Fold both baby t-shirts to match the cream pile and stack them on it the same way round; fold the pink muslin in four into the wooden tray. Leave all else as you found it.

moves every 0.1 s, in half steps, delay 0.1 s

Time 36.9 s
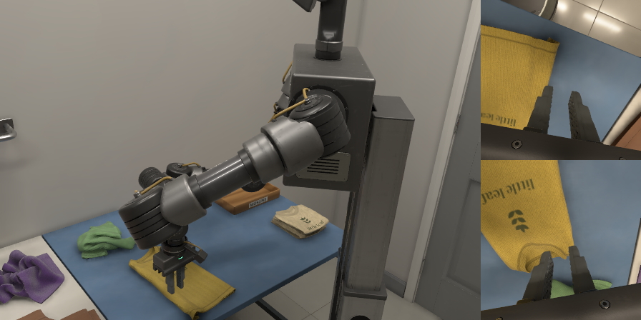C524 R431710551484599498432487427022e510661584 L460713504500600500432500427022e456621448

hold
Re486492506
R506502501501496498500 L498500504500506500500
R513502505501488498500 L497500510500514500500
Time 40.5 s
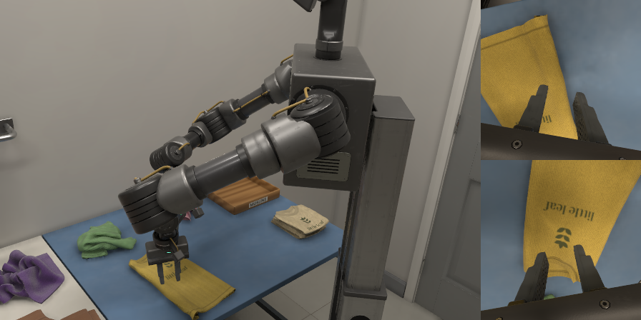C524 R452713557490599494481493402034e480634617 L453715517505600505403506478034e453619460

R538508509503464499500e494486520 L491504527504536500500
R537508508501466498500 L490506524504534500500
R533510506501466498500 L489506521504534500500
R529508504502468501500 L489506521504532500500
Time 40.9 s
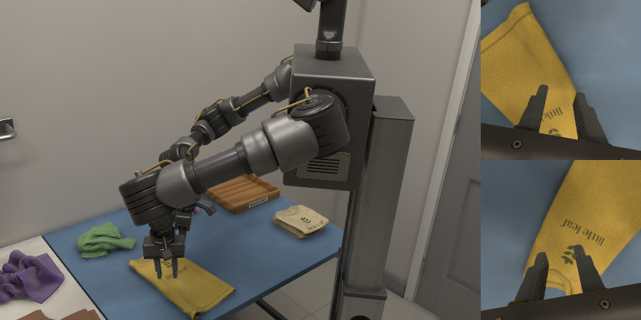C524 R459715559492599493506494400034e480632621 L451716522506600506400506502034e452618465

R524510501502468501500 L492506520504532502500e494490529
R521510499502470501500 L493506519502530501500
R515512497502472501500 L494508517502528501500
R510514494502472501500 L494512515502528501500
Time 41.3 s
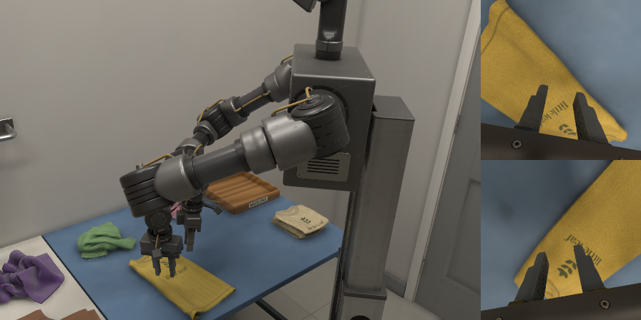C524 R464717559493599493528495404034e481633622 L450717526507599507403506524034e451616470

R509518491502472501500 L495516513503528504500
R506522492501472503500 L495520513503528504500
R508526493501470503500 L495524513504528502500
R507528495503470504500 L494526515502528501500
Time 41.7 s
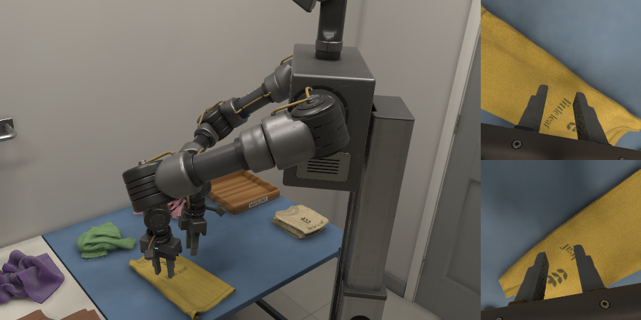C524 R466721558493599492546496411034e482634621 L448721529507600507410503543034e452617475

R508530493504472502500 L496530512501526503500
R506530492502474501500 L496530512501526503500
R505528494502476501500 L497528510504524502500
R505526494501478503500 L495524509504522502500
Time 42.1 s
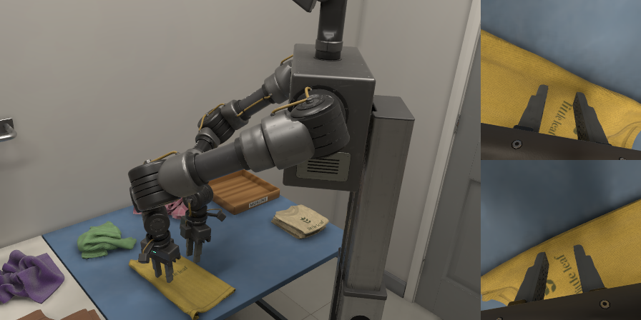C524 R467727556493600493562498422034e482636618 L447727531507600507419502559034e454620480

R505522496501482503500 L498522508501518503500
R506518497501484503500 L499518506501514503500
R503510499500490500500 L500512504500508500500
R501504498500496500500 L500506500500504500500
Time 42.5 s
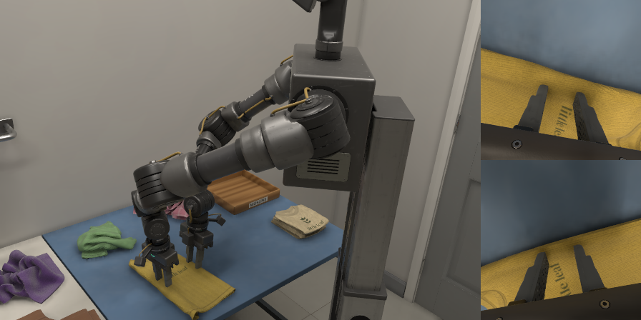C524 R468731556493599493572500430034e483637617 L447731533507599507427500568034e455622483

hold
hold
R502500501
hold
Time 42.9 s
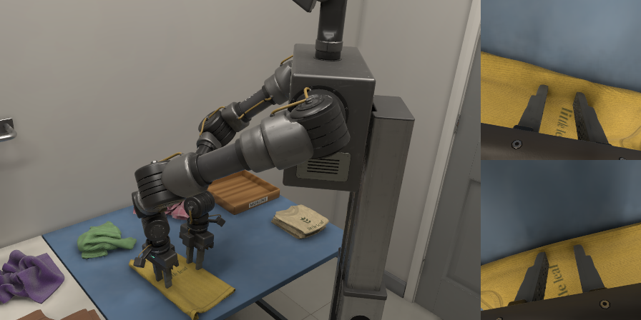C524 R468731555493599493572500431034e483637617 L447731533507599507428500569034e455622484

hold
hold
hold
R498502499 L500502500
R498506499 L500506500
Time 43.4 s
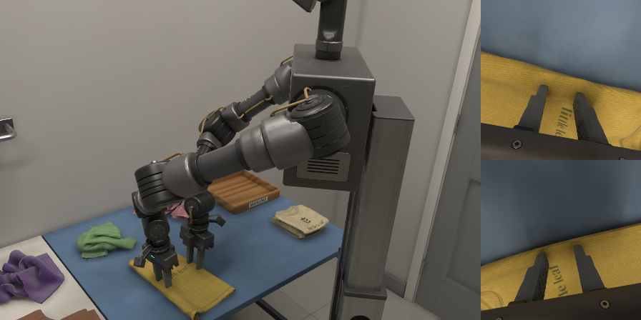C524 R468732555493599493572500431034e483637617 L447731533507599507428500569034e455622484

R501508498 L502508501
R501506498 L500506500
R500506500 L499506502
R500506500 L500506500
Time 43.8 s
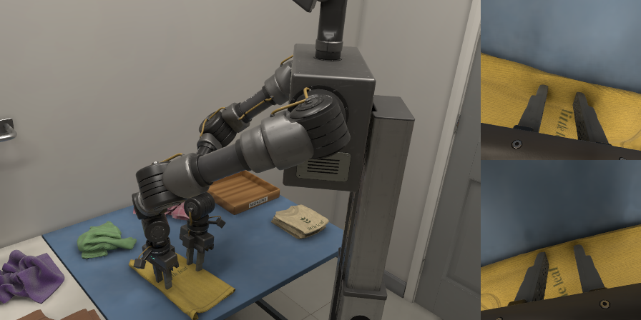C524 R468733555493599493572500431034e483638616 L447733533507599507428500569034e456623484

R500506500 L502504501
R498506499
R500506500 L502504501
R500506500 L502506501
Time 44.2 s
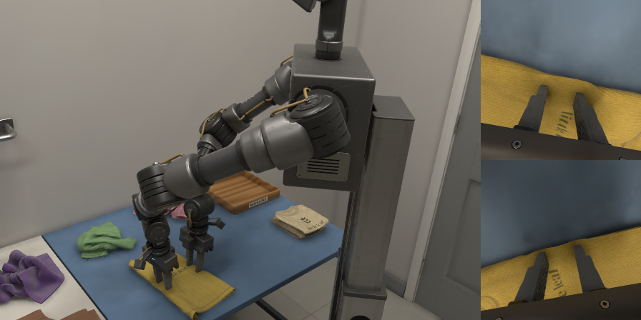C524 R468734555493599493572500431034e484638616 L447733533507599507428500569034e456623485

R500506500 L502506501
L500506500
hold
R500506500500500500496 L500504500500500500495
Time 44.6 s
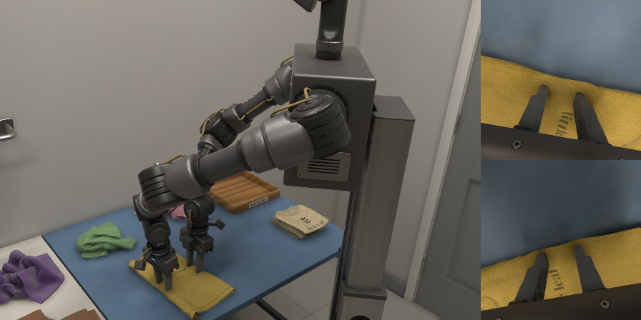C524 R468734555493599492572500431034e484639616 L447734533507600507428500569034e457624485

L500506500
hold
hold
R499506502500500500495 L500506500501500498496
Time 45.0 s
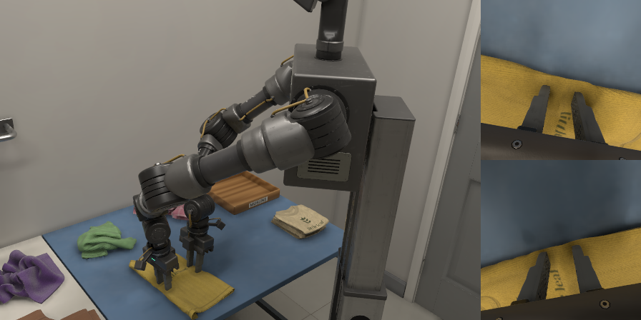C524 R468734555493599492572500431030e484639616 L447734533507600507428500569029e457624485

hold
hold
hold
R499506502501500498496 L501504498498500499496
L501506498
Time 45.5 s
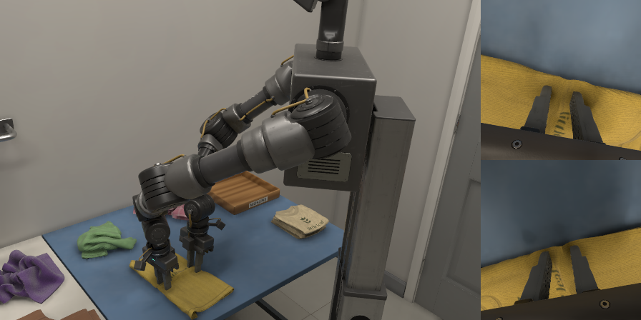C524 R468734555492599492572500431022e484639616 L447734533507599507428500569022e457624485

R499506502500500500496 L501506498500500500496
hold
R502506501502500501495 L501506498500500500495
hold
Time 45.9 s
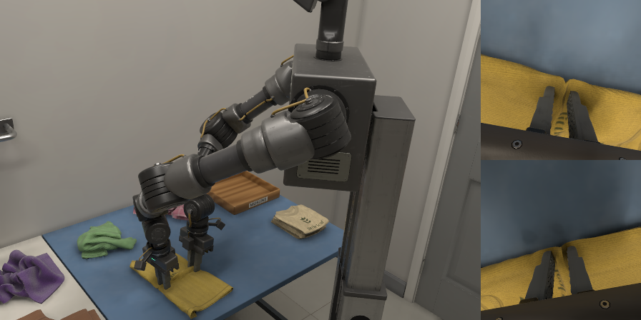C524 R468734555493599492572500431014e484639616 L447734533507600507428500569014e457624485

R502506501501500498494 L500506500500500500494
hold
hold
hold
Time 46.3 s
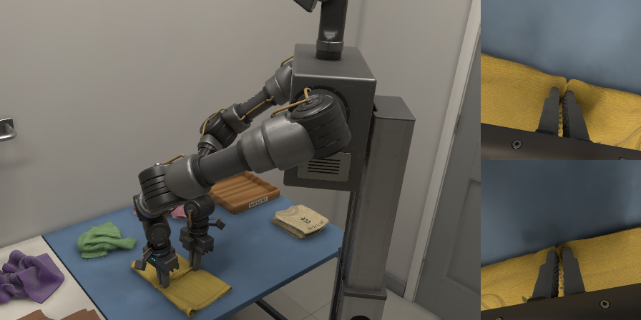C524 R468734555493599492572500431008e484639616 L447734533507600507428500569007e457624485

hold
R499508502
hold
R501506503
hold
hold
L501508498
hold
R499508502 L501506498
hold
hold
R499506502
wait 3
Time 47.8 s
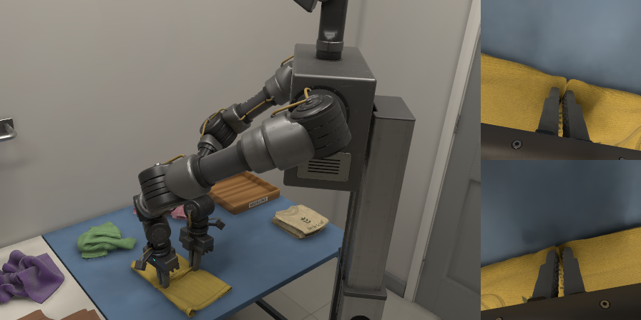C524 R468734555493599492572500431008e484639616 L447734533506600507428500569007e457624485

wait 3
R501508503
hold
hold
R499506502
hold
hold
R501508503
hold
hold
R499506502
hold
hold
R501508503
hold
hold
R499506502
hold
hold
R501508503
hold
hold
R499506502
hold
R499508502
hold
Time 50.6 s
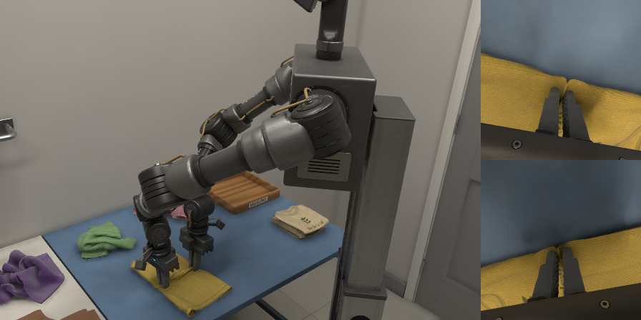C524 R468734555493599492572500431008e484639616 L447734533506600507428500569007e457624485

hold
R501506503
hold
hold
R499508502
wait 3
R501506503
hold
hold
R499508502
hold
hold
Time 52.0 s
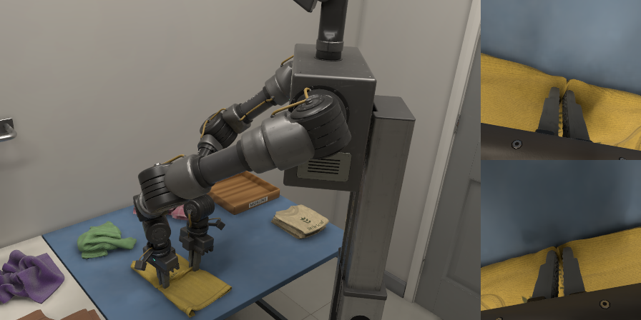C524 R468734555493599492572500431008e484639616 L447734533506600507428500569007e457624485

hold
R501498503502500501500 L500498500
R501490503 L500490500
R499480502502500501500 L500480500500500500495
R499472502502500501500 L501472498502500501500
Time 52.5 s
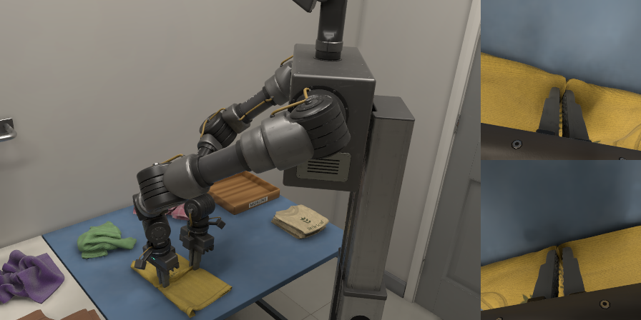C524 R468733555492599493572501431008e483638616 L447732534507600507428500569006e456623484

R500466500503500504500 L499468497
R500466500 L499466497504500502500
R501464498504500502500 L500464500
R501464503 L500464500504498502500
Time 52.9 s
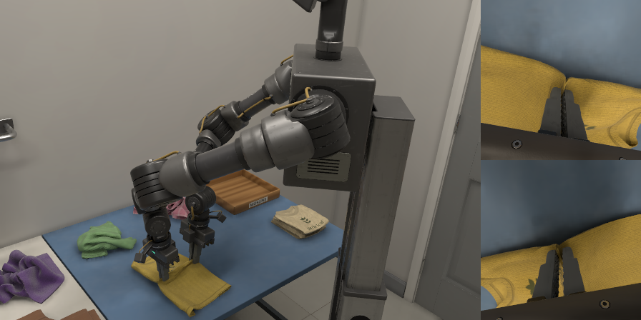C524 R468726555491599495572503431008e482636617 L447725533505599509428498569003e453618479

R500462500504500502500 L499464502
R500462500503500504500e483478498 L500462500504500502500
R501460498503500504500e475468492 L500460500503500504500
R500460500504500505500e468458488 L501460498503500504500
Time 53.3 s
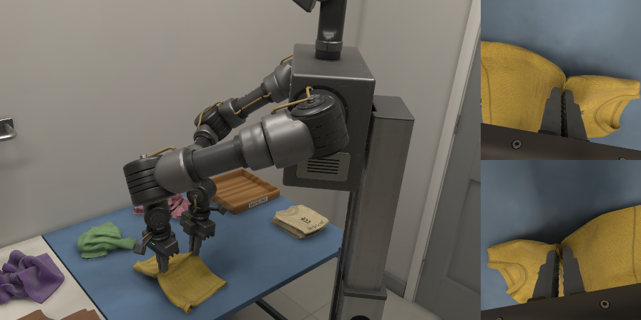C524 R468718555489599496572506431008e478631616 L447718533504599511427495568003e450614475

R500458500506500505500e464452482 L500458500504500505500
R500456500506500505500e465448477 L499456502506500505500
R499452502506500505500e465442473 L499452502506498505500
R499450502508500506500e465440468 L498450499506498505500
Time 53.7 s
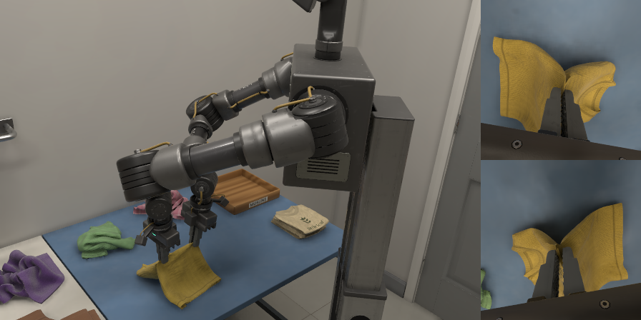C524 R468709555485599500572511432008e471621612 L447709533500599515427490568003e448608470

R499450502508500506500e467438463 L500450500506498505500
R498450499508500506500e468436461 L500452500508498506500
R497450501508498506500e472434458 L499452502507498508500
R499454502507498508500e475432458 L500454500507498508500
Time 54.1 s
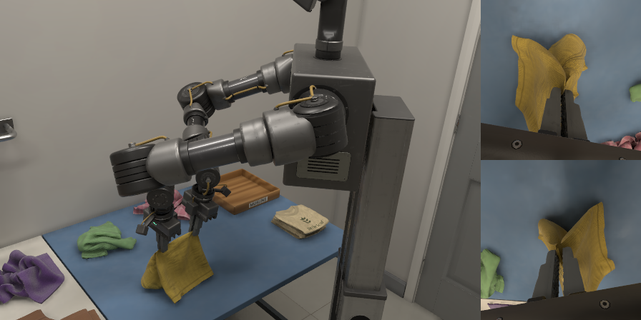C524 R467699556480598505572519433007e465608605 L447699533495598519427483566003e447603465

R499458502507498508500e479436458 L501458503505498507500
R499462502506498505500e483436460 L499462502505498507500
R499468502504498505500e488446467 L499468502506498505500
R495472504504498505500e491456478 L499472502506496505500
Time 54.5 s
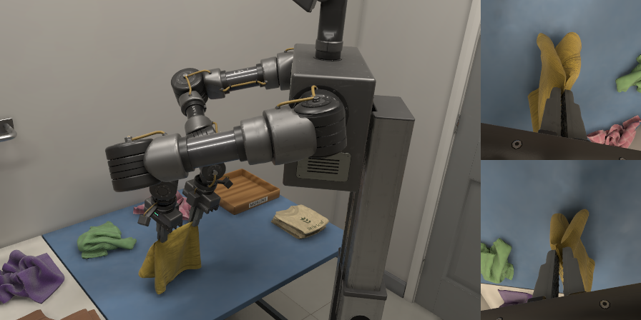C524 R467691556475596509572525435007e461595597 L447691534490597523427477564003e446599462

R495478504503496504500e493462487 L499476502503494506500
R491480509503492504500e495462493 L498480504503492506500
R486482513503488504500e495462502 L496484507503488506500
R479484519503484504500e498468512 L493484510503484506500
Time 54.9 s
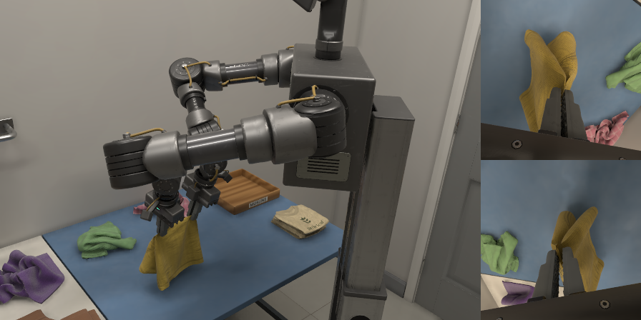C524 R465687558472595509574528439007e460588595 L446687534485596525424472559003e445597461

R476484521503480506500e497476523 L492484512503480506500
R472486524503478506500e499484533 L492486512503476506500
R471486526503478506500e500482536 L492488512502476505500
R469488525503478506500 L491488513502476505500
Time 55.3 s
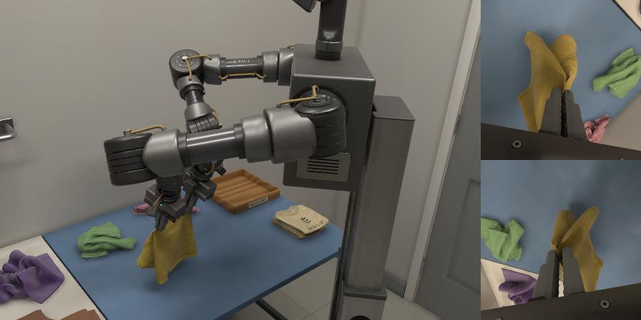C524 R460684562467594507581532451007e460584601 L445684536477594524417468546003e445596464

R472488524503478506500 L491488513503478506500
R476492519503480506500 L493490510504480505500
R480492517503484504500 L494492508503484504500
R485494512503488504500 L495494506503486504500
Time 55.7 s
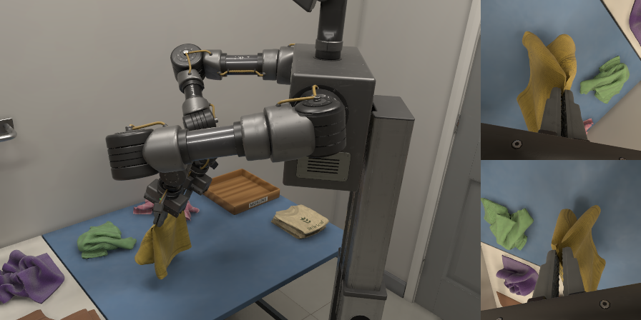C524 R455682566463593504586536463007e460581608 L443682539471593523413465534003e445595468

R490496506
hold
hold
hold
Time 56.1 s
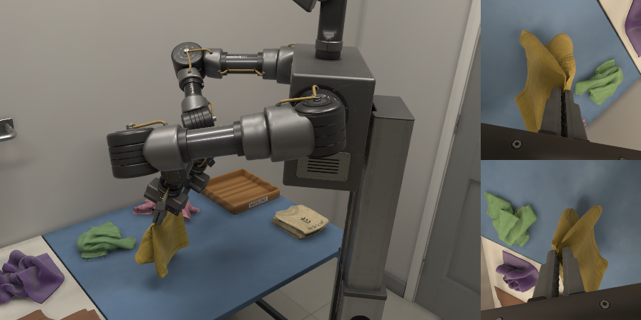C524 R454681567461592504586537465007e460581610 L443681539469592522412463531003e445595469

hold
hold
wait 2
R500500500500498500500
hold
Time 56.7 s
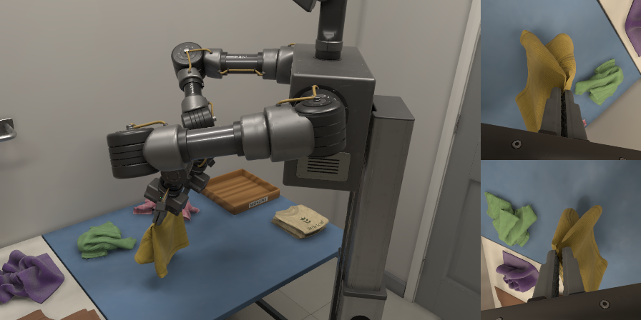C524 R454681567461592504586537465007e460581610 L443681539469592522412463531003e445595469

B499500497
B497500489
B493500478
R504498502 B490500467
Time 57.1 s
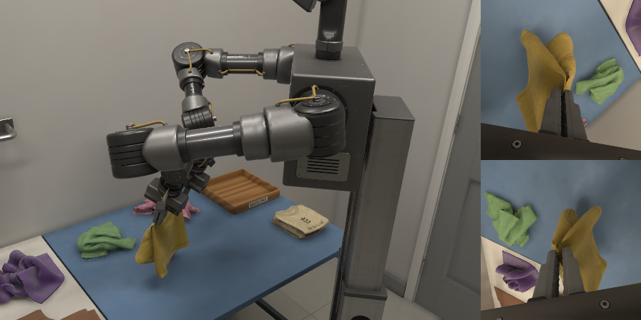C524 R455681569462592505586537465007e464581613 L443682541470592523413463532003e444596472

L504498505 B487500457
R504498505 B484501448
L503498504 B481501439
R504500502500502500500 B480501433
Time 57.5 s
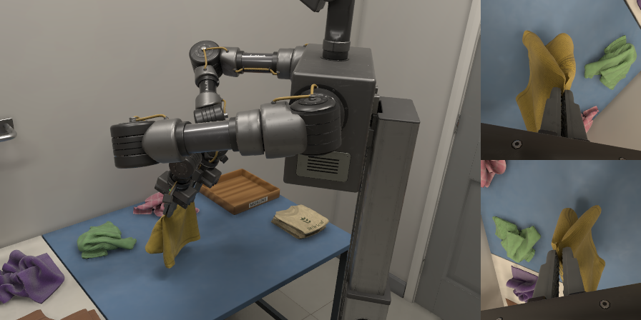C524 R466681582463592509580537454007e483581625 L452682556473593527418463543003e444596489

R503498499 B478502427
B476502422
R502498501 B475502419
B474502417
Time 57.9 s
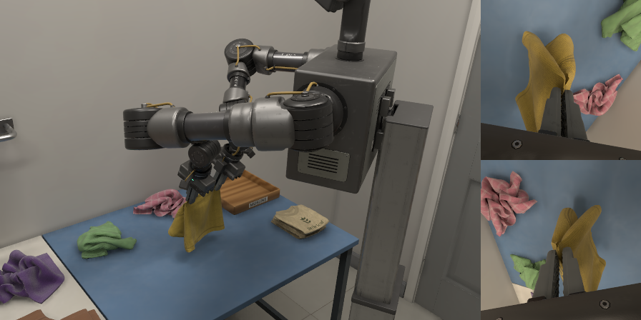C524 R489681599466592517568537437007e514581638 L469681577479593532429464560003e447595514

B473502414
B474502416
B475502417
B476502421
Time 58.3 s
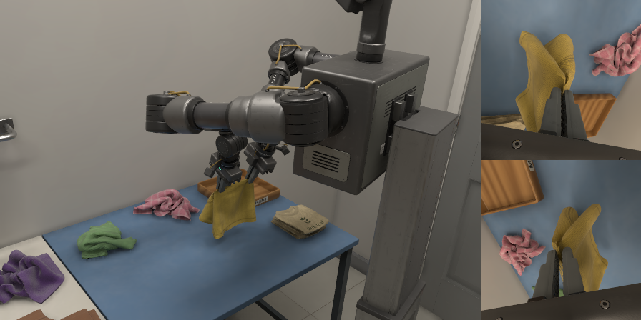C524 R518681613471592525551537423007e552581644 L493681596487592536445463575003e457595540

B476502425
B478502432
B481501438
B484501447
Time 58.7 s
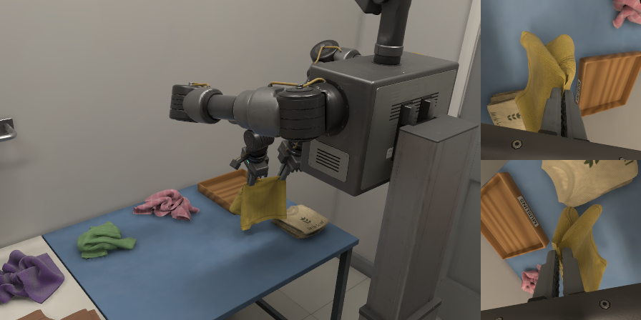C524 R546681618477592531534537414007e584581642 L518681607495592538462463585003e470595559

R496500500 B486501455
B489501464
B492501475
R498500499 L496500498 B496501485
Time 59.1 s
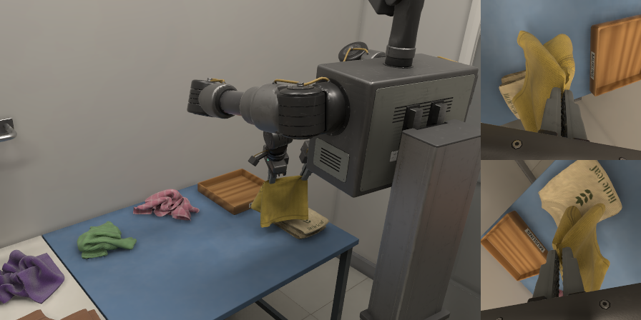C524 R562681619480592533523537410007e601581638 L533681611500592538473463589003e478595568

R496500498
hold
hold
hold
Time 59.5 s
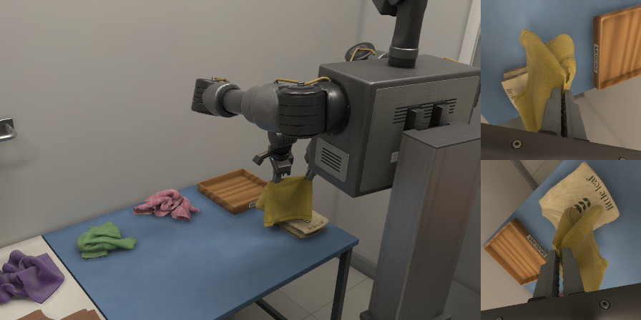C524 R563681619481592534522537410007e602581638 L534681611501592538474463589003e478595569

hold
hold
B500500500
hold
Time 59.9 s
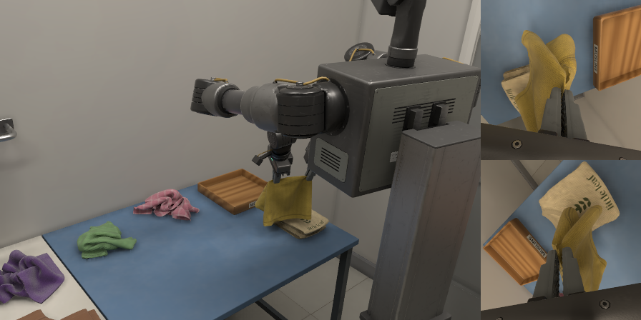C524 R564681619481592534522537410007e602581638 L535681611501592538474463589003e479595569

hold
hold
hold
hold
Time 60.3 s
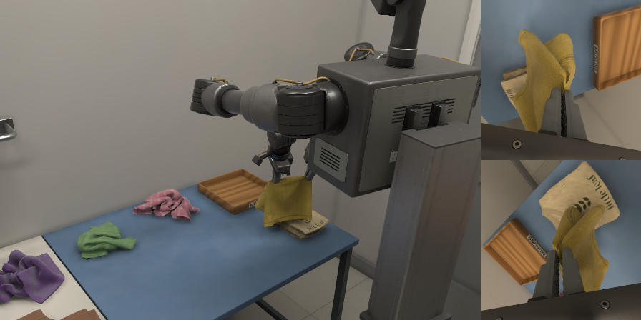C524 R563681619481592534522537410007e602581638 L534681611501592538474463589003e478595569

hold
hold
hold
hold
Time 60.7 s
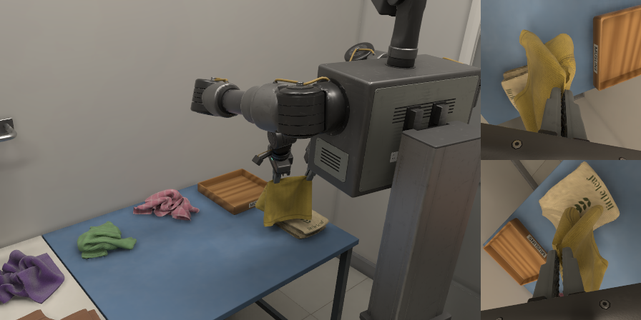C524 R564681619481592534522537410007e602581638 L534681611501592538474463589003e478595569

hold
hold
hold
hold
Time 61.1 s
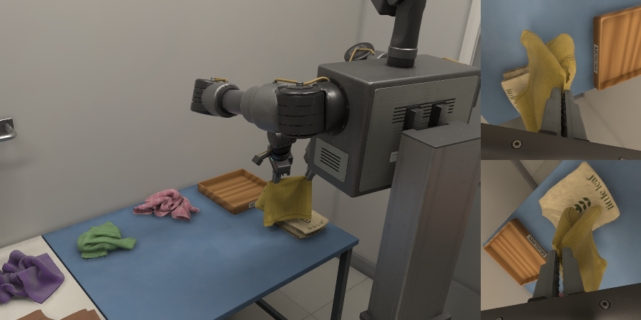C524 R564681619481592534522537410007e602581638 L534681611501592538474463589003e478595569

hold
hold
hold
hold
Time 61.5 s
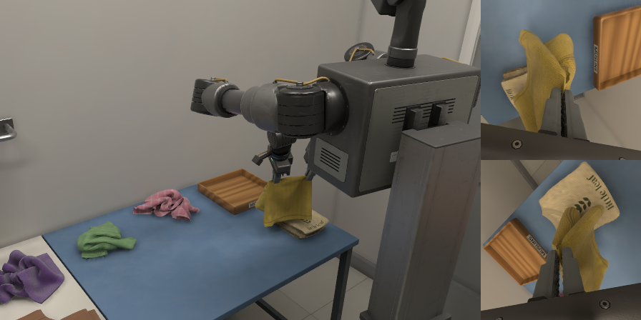C524 R563681619481592534522537410007e602581638 L534681611501592538474463589003e478595569

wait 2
R496500516500496500500 L498500512500496500500
R492502534500490500500 L494502524500492500500
R487502552497486501500 L494502537500488500500
R485502560497484501500 L492502546500484500500
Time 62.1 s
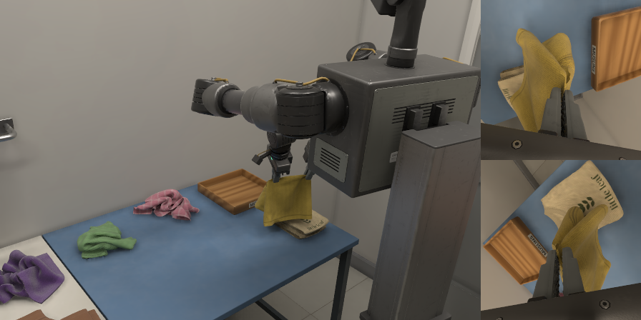C524 R562681623480592533526537411007e608581641 L533682614499592538471463588003e480596570

R483502568499482502500 L491502552500482500500
R483502572499480502500e553492520 L490502554500480500500
R480502578499480502500 L489502555500480500500
R479502579499480502500 L489502557502480501500
